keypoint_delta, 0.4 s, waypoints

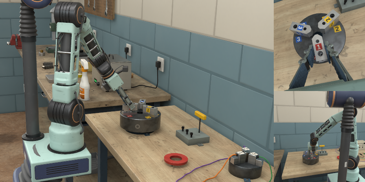R -21 555 1760, 53 82 22, 38 0 -93, 30. Base. Camera 690, 1 27 96, 100 -3 0

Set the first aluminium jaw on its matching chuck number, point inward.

R498508499513499474491499528 B500500500
